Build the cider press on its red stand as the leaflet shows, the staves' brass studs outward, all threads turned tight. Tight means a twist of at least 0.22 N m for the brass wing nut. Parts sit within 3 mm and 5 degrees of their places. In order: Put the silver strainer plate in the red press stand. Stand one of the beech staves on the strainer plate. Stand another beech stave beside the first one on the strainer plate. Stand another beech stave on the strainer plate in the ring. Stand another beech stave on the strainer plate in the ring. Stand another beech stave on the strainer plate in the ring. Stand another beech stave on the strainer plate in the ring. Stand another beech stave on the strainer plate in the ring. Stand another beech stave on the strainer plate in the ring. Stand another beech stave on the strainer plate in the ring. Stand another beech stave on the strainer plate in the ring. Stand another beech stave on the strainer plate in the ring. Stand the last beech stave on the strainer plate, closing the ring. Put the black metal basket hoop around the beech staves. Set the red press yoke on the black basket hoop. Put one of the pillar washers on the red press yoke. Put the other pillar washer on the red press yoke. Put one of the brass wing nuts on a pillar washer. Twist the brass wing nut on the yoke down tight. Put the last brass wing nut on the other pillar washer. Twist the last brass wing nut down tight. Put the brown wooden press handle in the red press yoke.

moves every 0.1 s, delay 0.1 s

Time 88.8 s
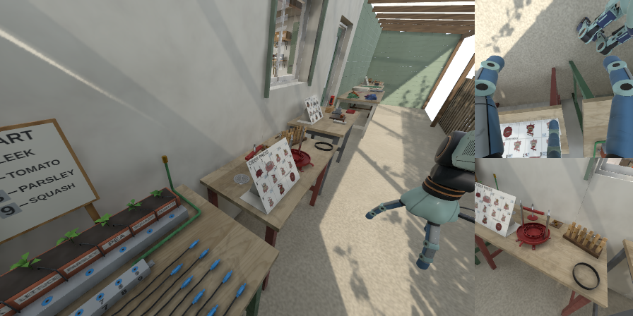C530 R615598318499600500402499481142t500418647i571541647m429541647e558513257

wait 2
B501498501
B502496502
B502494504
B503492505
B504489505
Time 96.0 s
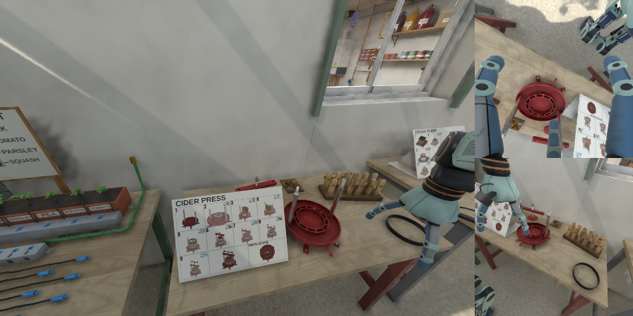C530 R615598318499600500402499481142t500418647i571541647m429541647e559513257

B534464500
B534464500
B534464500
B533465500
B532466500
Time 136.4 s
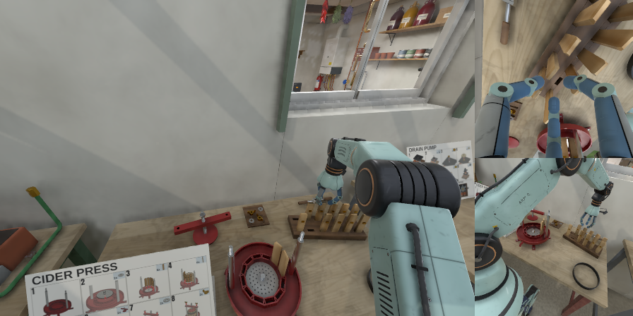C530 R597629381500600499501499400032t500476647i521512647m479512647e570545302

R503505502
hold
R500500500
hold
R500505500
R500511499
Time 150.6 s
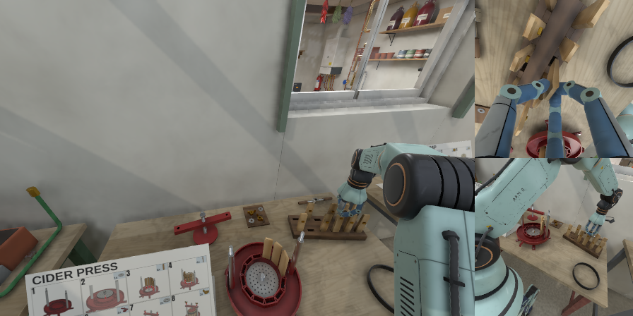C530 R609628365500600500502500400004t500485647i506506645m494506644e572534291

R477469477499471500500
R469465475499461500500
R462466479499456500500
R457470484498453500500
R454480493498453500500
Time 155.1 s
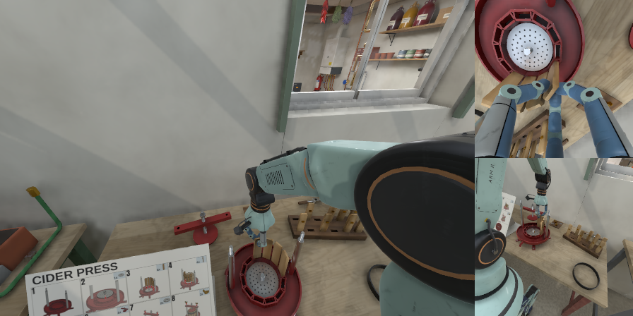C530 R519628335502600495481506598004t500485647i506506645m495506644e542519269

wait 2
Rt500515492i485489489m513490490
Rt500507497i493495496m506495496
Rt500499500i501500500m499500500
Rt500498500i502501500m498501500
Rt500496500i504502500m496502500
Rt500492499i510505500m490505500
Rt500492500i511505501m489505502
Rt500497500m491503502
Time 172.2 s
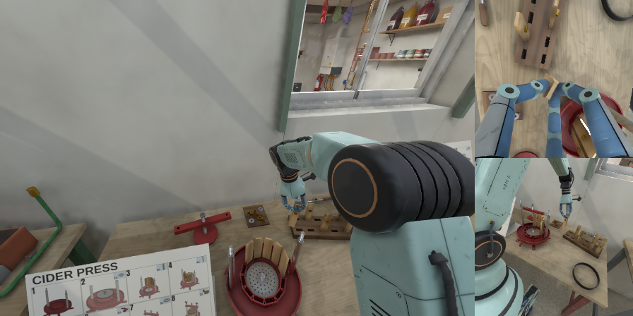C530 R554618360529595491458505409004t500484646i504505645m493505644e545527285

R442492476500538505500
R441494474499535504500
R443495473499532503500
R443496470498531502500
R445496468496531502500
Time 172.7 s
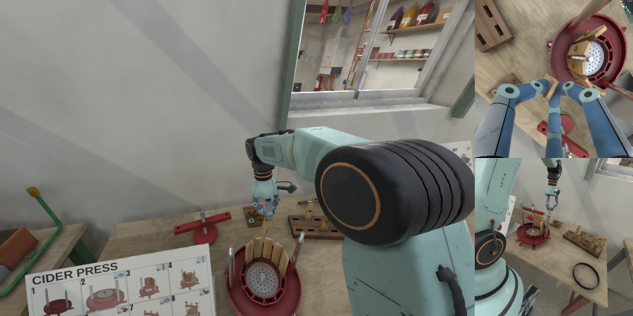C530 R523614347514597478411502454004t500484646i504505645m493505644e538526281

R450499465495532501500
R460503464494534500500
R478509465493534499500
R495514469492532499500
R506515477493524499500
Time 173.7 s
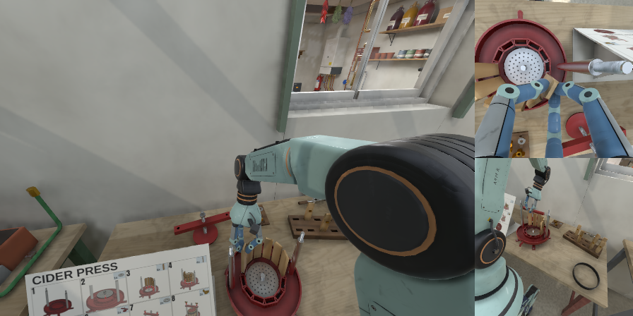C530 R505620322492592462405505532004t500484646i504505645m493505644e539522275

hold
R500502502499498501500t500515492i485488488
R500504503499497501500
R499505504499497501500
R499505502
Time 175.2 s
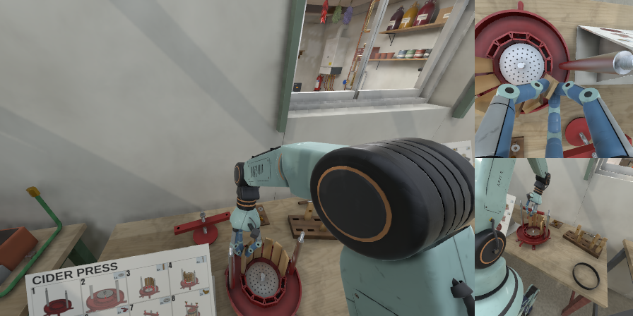C530 R505627323493591460404504527004t500484646i504505645m493505644e537525280

R501505500
R500505500
hold
R500499500i483488487
R500499500
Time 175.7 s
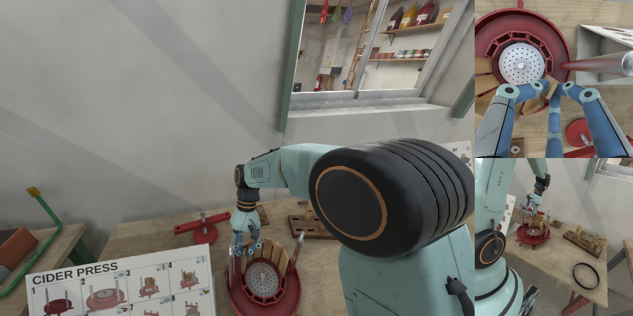C530 R506628323493591460404504527004t500484646i504505645m494505644e537525280

Rm514491490
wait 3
Rt500508496i491494494m507495495
Rt500499500i499500500m501500500
Rt500498500i502501500m498501500
Rt500496500i504502500m497502500
Rt500493500i512506500m492504500
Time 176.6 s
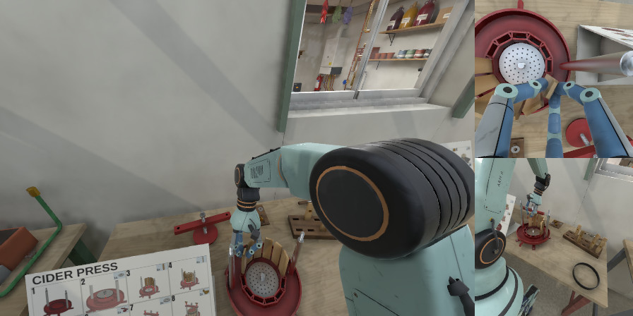C530 R506628323493591460404504527010t500481646i506506645m491506644e537525280

Rt500492501i512505501m491504502
Rt500497500i510504501m492504502
Rt500501501m495502502
R500496500t500502500
R500489500
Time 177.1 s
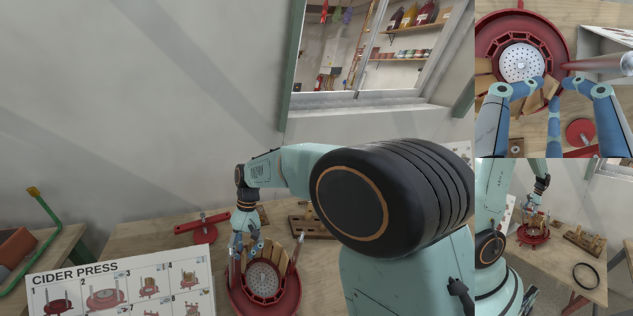C530 R506627323493591460404504527029t500476647i519512646m482511646e537525279

R501483501500503499500i502500500m498501500
R503481503500508496500t500499500
R508481506500517493500
R514481509500527489500
R521483513501536485500
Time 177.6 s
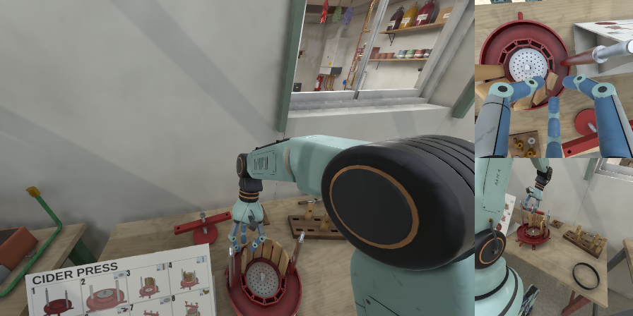C530 R509618326493592462414514550031t500476647i521512646m480512646e540522276

R526486515501542483500
R530491516502545483500
R533496517502546483500
R534501517502547484500
R535504518502547485500
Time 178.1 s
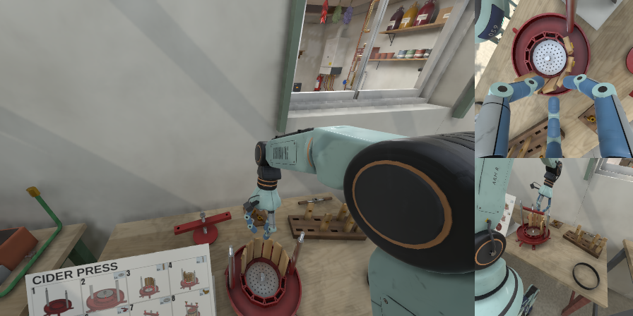C530 R525614335494595470486529595032t500476647i521512646m480512646e544521275

R536505517502546486500
R537506518502548486500
R537507518502548487500
R536507517503547488500
R536506517503547488500
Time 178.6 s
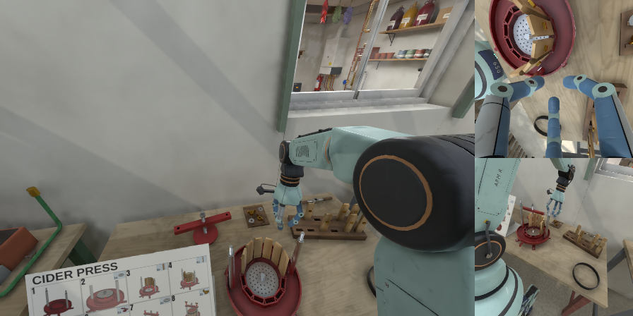C530 R545617344495597478570519569032t500476647i521512646m480512646e549523278

R536505516503548489500
R536505516503548490500
R536504516503548491500
R537505516504548491500
R538507515504549492500
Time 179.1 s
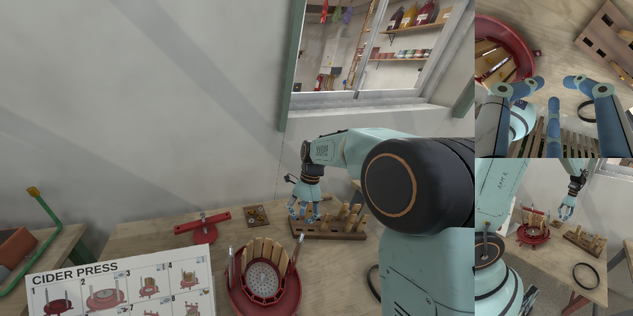C530 R565620354497599486599501486032t500476647i521512646m480512646e555525283

R537509514504548493500
R538510515504549494500
R538511515504548495500
R539512514504549496500
R537511513505546496500
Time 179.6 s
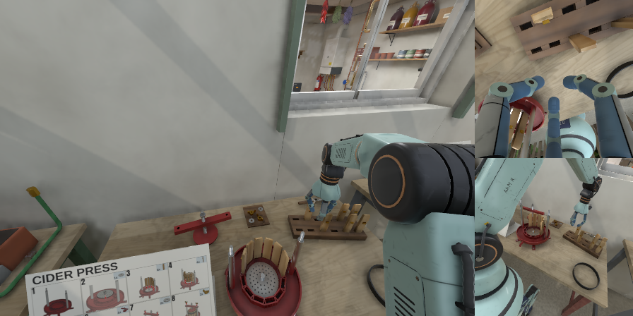C530 R585625362498600494550496413032t500476647i521512646m480512646e562530289

R533511512504541497500
R526509510503533498500
R518507507503523499500
R511505504502513499500
R504502501501505500500
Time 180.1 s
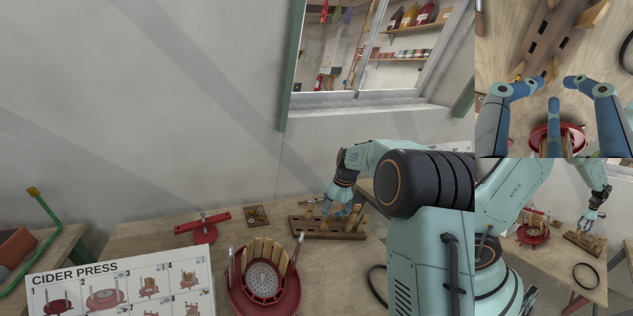C530 R598630366500600500498500400032t500476647i521512646m480512646e568534292

hold
hold
R500500500
R500503500500500499500
R499510500
R498515500
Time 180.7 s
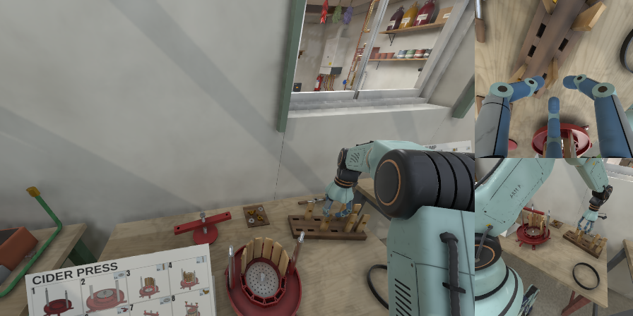C530 R598631366500600500497500400032t500476647i521512646m480512646e568534293

R499516500
R499512500t500505500i496498500m504498500
hold
Rt500505500i496498500m504498500
Rt500505500i496498500m504497500
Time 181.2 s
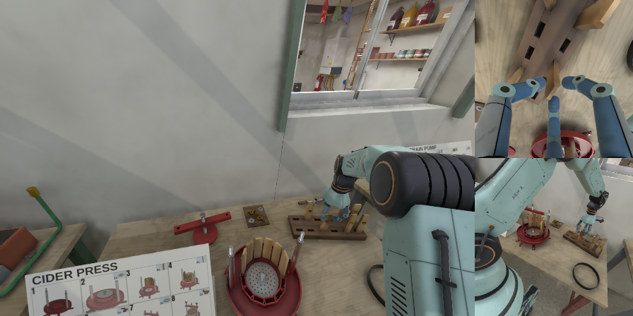C530 R597637366500600500497500400024t500480647i518510646m483510646e568536294

Rt500505500i496498500m504497500
Rt500505500i496498500m504497500
Rt500503500i496497500m504498500
Rt500501499i499499499m501499499
Rt500507496i493495495m508495495
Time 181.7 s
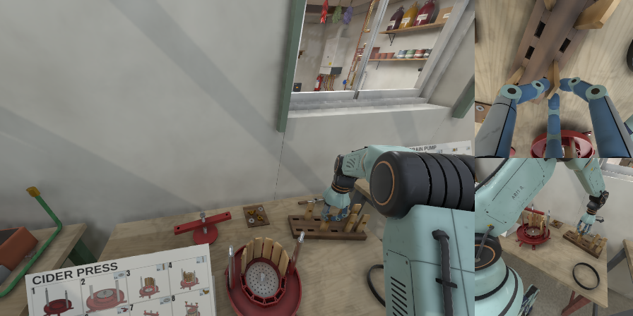C530 R597637366500600500497500400015t500485647i513508647m487508647e568536294

Rt500513493i486491491m515490490
Rt500517491i483489489m518488488
Rt500517491i488490492m512489491
R500496500t500516492i488490491m512490491
R500487500
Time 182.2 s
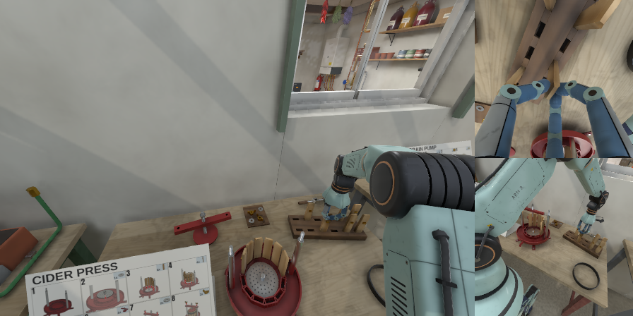C530 R597637366500600500497500400005t500486646i506506643m494506643e568536294

R499481499500498500500
R498480497500495500500
R495480492499487500500
R491481486499476500500
R486481480499465500500
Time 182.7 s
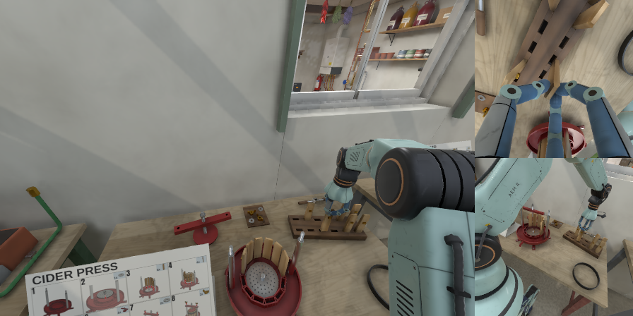C530 R596627364500600500512500401005t500486646i506507643m494507643e565530288

R482479475500456501500
R480478472500450501500
R481480472499449501500
R481482472499448501500
R482484472500449501500
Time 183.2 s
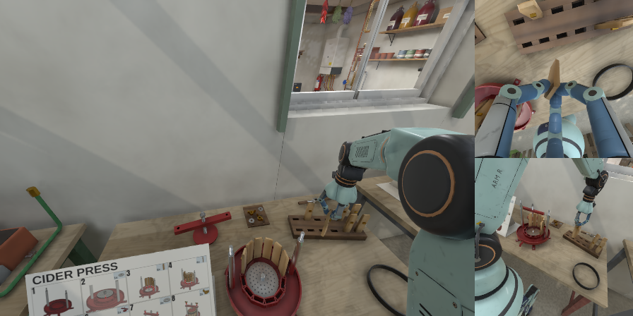C530 R586616350499600500583501445005t500486646i506507643m494507643e559520273

R483486471500450501500
R482487470500449501500
R481489470500448501500
R481490470500448501500
R480491469501450501500
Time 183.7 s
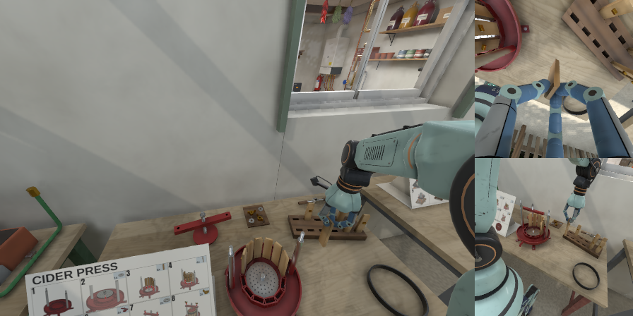C530 R576609334497600500593502535005t500486646i506507643m494507643e553513256

R478491467501449501500
R475492467501449501500
R471493468500449501500
R467494471501448501500
R464497475501449502500
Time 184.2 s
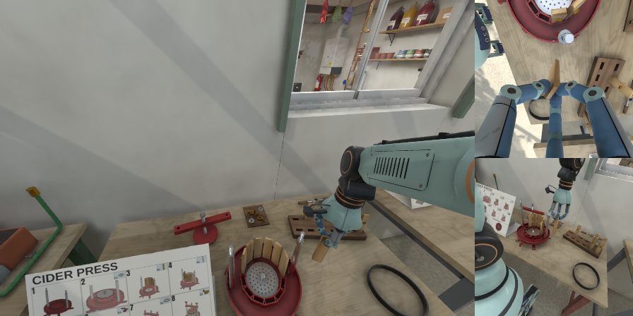C530 R562605317496600500525501597005t500486646i506507643m494507643e548510236

R460501480501449502500
R457505487502449502500
R454509493502448502500
R453513498502449502500
R450516503502449502500
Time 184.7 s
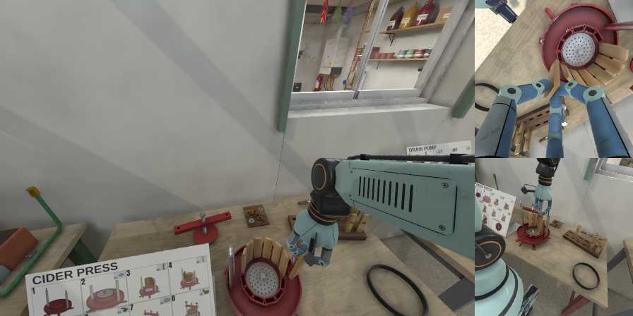C530 R540607309494600499435497576005t500486646i506507643m494507643e552510232

R448518507503449502500
R451519509503452502500
R454519509503455502500
R463516508502465502500
R473513507502475502500
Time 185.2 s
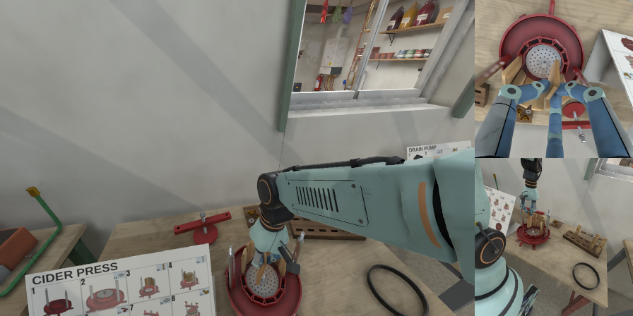C530 R515617312494600498400494498005t500486646i506507643m494507643e550511247

R485508505501486502500
R493503502501494501500
hold
hold
hold
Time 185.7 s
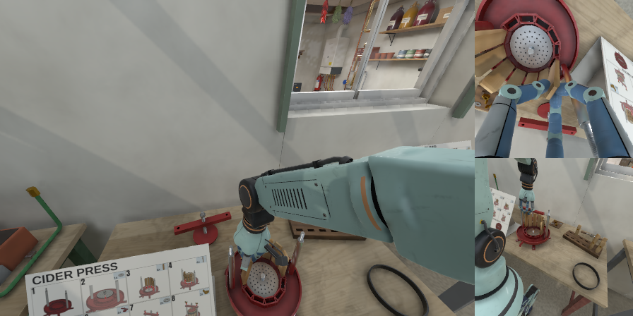C530 R509620313493600498402492479005t500486646i506507643m494507643e549512250

R500501501
R500503503499501500500
R499504504499501499500
R499505503499501499500
R500505501
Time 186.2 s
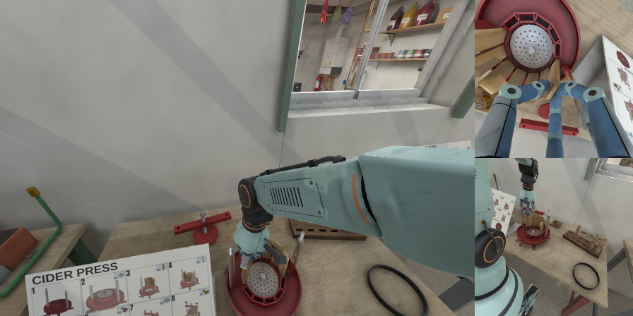C530 R509621315493600497402493481005t500486646i506507643m494507643e548512252

R500505500
R500506499
R500506500
R499505500500500502500
R498503499499500507500
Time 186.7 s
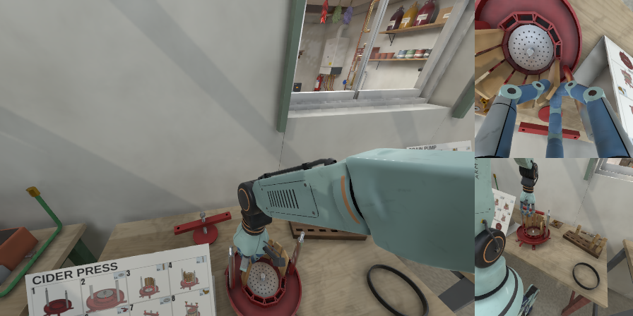C530 R509624315492600497402492481005t500486646i506506643m494507643e547513254

R497501499498500511500
R497502499497500513500
R496503499497500512500
R497504500498500508500
R498505500
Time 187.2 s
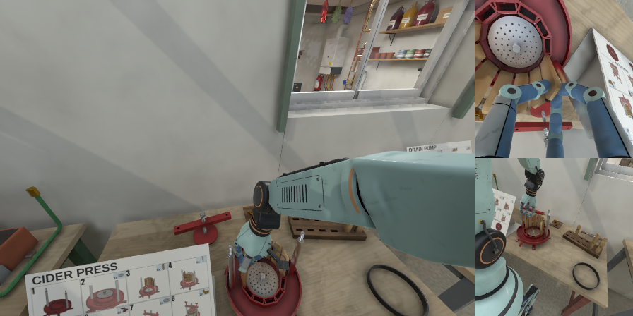C530 R506626314474596493406473482006t500487646i506508644m494508644e547513254

R499506500
R499506499500500500500
R499506499
R499505500
R499504500
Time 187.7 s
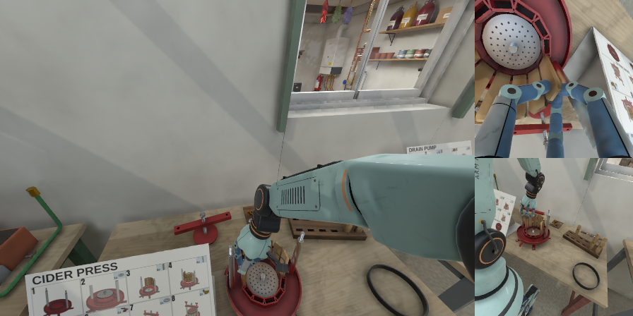C530 R506628314474596493406473482006t500487645i506509644m494509644e547513256

R500500500
hold
hold
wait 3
R499500500500500500500t500512494i489490492m511490492
Rt500504497i498495497m502495497
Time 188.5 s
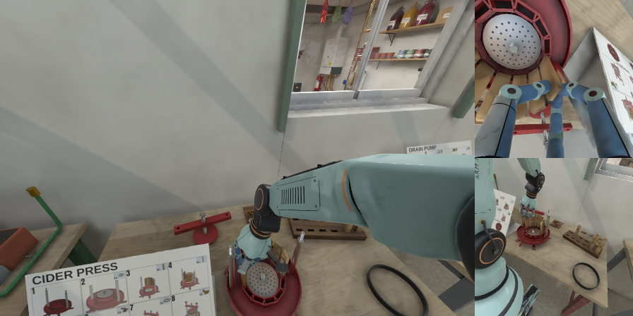C530 R506628314474596493405473482006t500487645i506509644m494509644e547513256

Rt500494500i509501501m491501501
Rt500490502i513504503m487504503
Rt500491502i514504503m486504503
Ri509502502m491502502
Rt500499500i503500500m497500500
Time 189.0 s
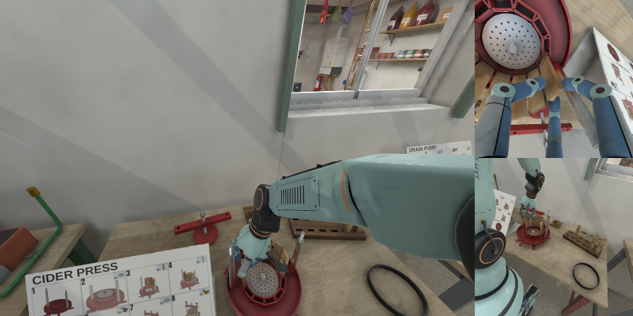C530 R506628314474596493405473482030t500477647i520512647m480512647e547513256

hold
R501497500i499500500
R501489500
R502484501500503500500t500499500i501501500m499501500
R504484504498509499500
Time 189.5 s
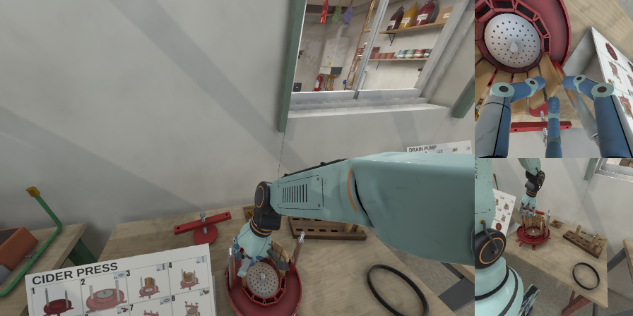C530 R507624314474596493405473483030t500477647i520512646m480511646e548512253

R509484510495518499500
R515484516492529499500
R521483521490538498500
R525483523488544497500
R526486524488546497500
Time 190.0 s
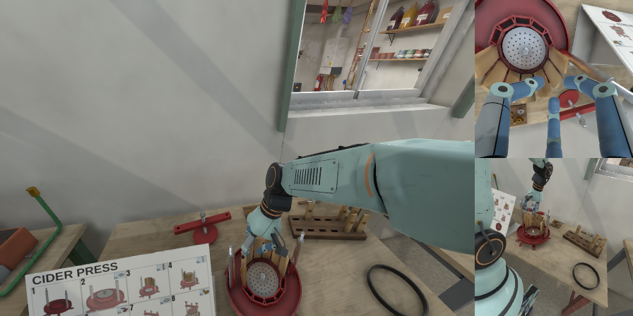C530 R515615323473596494412478541032t500476647i521512646m479512646e549512253

R526489525488548497500
R527493524488548498500
R528498524487548498500
R528502523487547498500
R528505523487548498500
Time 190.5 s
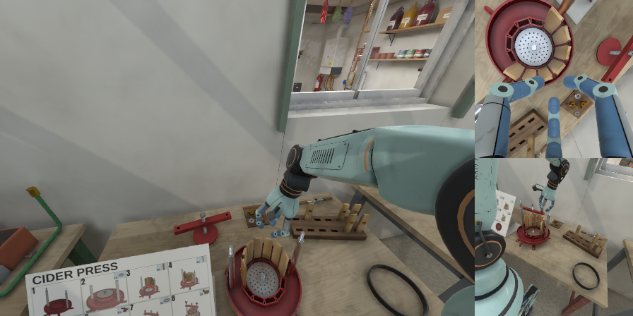C530 R530612336472596495478499598032t500476647i521512646m479512646e549515261

R528508523488548498500
R529510523488548498500
R529510522487548498500
R528509522487548498500
R527508522487547498500
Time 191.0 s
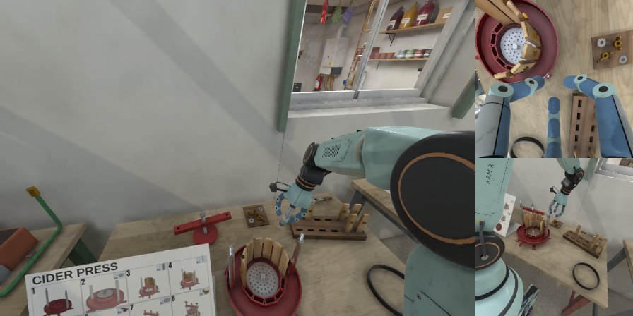C530 R546616349471596496562522575032t500476647i521512646m479512646e553520273

R528506522487548499500
R528505523487549499500
R528505523487549499500
R527506522487547499500
R527507523487548499500
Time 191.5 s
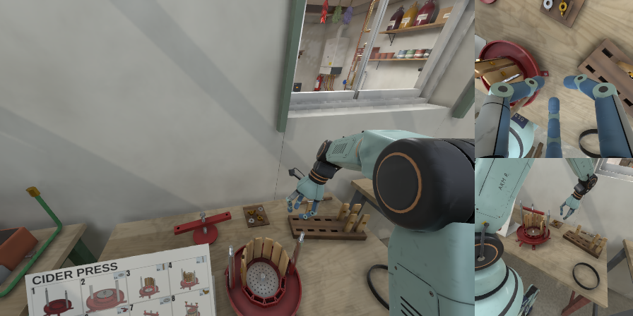C530 R560619361470595497595530492032t500476647i521512646m479512646e559527285

R528508523487548499500
R527509523487548500500
R528511524487549500500
R528513524487547500500
R527513522487546500500
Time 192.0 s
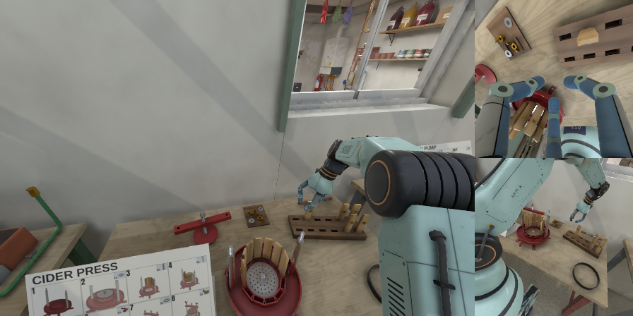C530 R576625374469595499551516415032t500476647i521512646m479512646e568538297

R524512520488541500500
R519511516490534500500
R514510512493524500500
R508506507496515500500
R503503503
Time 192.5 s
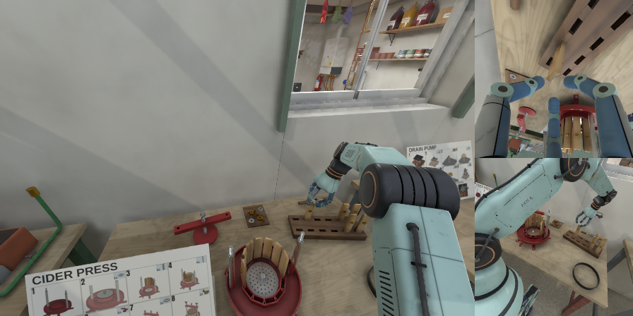C530 R585630381469595500499500400032t500476647i521512646m479512646e573548303

hold
hold
hold
R500506500
R501513500
R501516501
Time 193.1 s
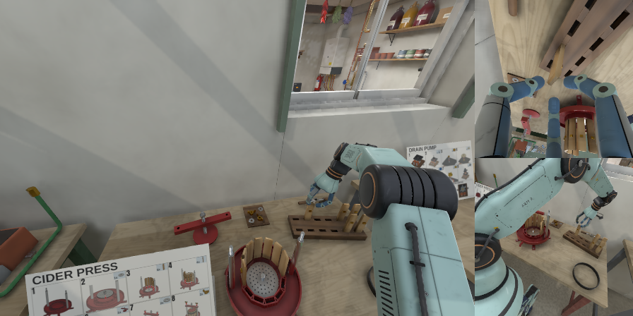C530 R585632382469595500498500400032t500476647i521512646m479512646e574549304

R501514501t500505500i496498500m504498500
R500509500
Rt500505500i496498500m504498500
Rt500505500i496498500m504497500
Rt500505500i496498500m504497500
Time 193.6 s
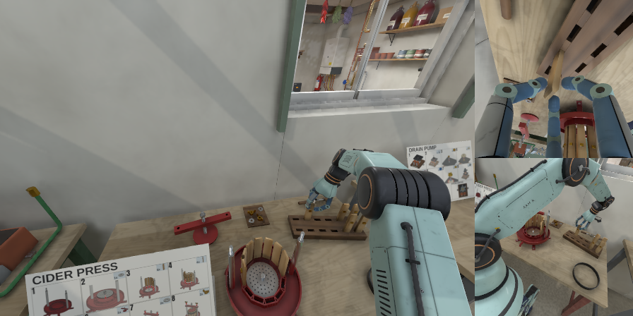C530 R585637382469595500498500400023t500482647i517510646m483510646e574550305

Rt500505500i496497500m504497500
Rt500505500i496497500m504497500
Rt500500499i496497500m500500499
Rt500499499i495497499m499500499
Ri495496499
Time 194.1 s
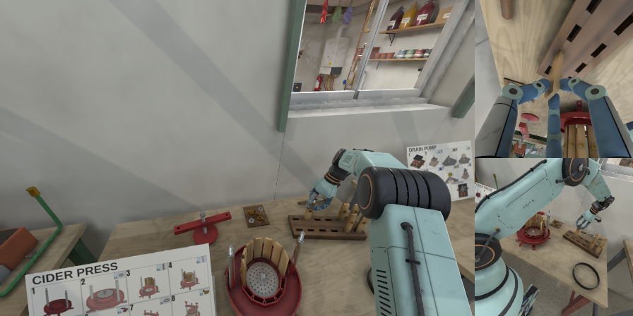C530 R585637382469595501498500400015t500484647i513508647m486509647e574550305

Rt500508497i494496497m508495497
Rt500516493i488492492m516491492
R500498500t500520491i484489488m520488488
R500492500t500518491i486488489m513488491
R500484500501499500500i488487490m509488492
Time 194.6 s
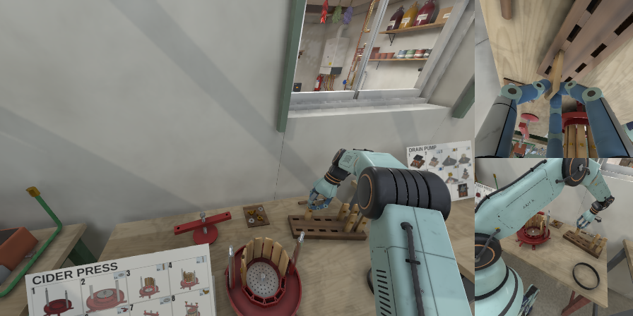C530 R585636382469595501498500400005t500487646i506507645m494508644e574550305

R499476498502496500500t500516491m509487492
R496471494503491499500i489486490m508487492
R491470487507479499500
R485472480512467499500
R482474475515458498500t500517491i491486491m507487493
